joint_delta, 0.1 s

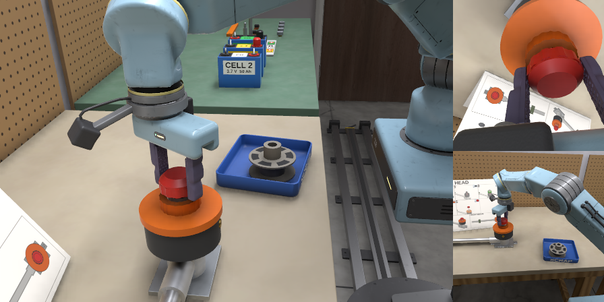R joints -57 53 -31 56 -1 90 126, 537 459 146, 1 1 -100, -84 54 0, 47. Torso joints 513. Camera 382 917 426, 14 -87 -46, -99 -14 -3

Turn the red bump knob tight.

R464497426543558499739491
